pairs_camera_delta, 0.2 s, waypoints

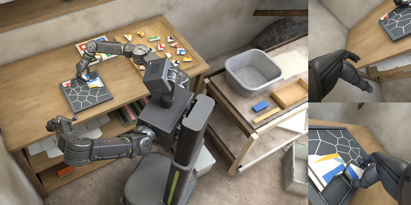R -430 -166 1884, -6 59 80, -70 55 -46, 36, tips 14 14 105, 20 60 105, 5 64 105, -8 36 47, -18 35 43. L -496 144 1578, -5 59 81, 78 53 -34, 79, tips 13 7 104, 20 -85 106, 5 -85 105, -8 -34 55, -18 -33 50. Base. Camera 1492, 6 -59 -80

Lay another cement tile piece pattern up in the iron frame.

R: position x=+0 y=+1 z=+1 rotation rx=+0.3 ry=+0.2 rz=-1.0 grip=-15 thumb thumb_x=+1 thumb_y=+16 thumb_z=-3 index index_x=-1 index_y=-7 index_z=-1 middle middle_x=+1 middle_y=-7 middle_z=-2 ring ring_x=+0 ring_y=-1 ring_z=+0 little little_x=+0 little_y=+0 little_z=+0 | L: position x=+0 y=+0 z=+0 rotation rx=-0.1 ry=+0.1 rz=-0.1 grip=-1 thumb thumb_x=+0 thumb_y=+1 thumb_z=+0 index index_x=+0 index_y=+1 index_z=+0 middle middle_x=+0 middle_y=+0 middle_z=+0 ring ring_x=+0 ring_y=+0 ring_z=+0 little little_x=-1 little_y=+0 little_z=-1
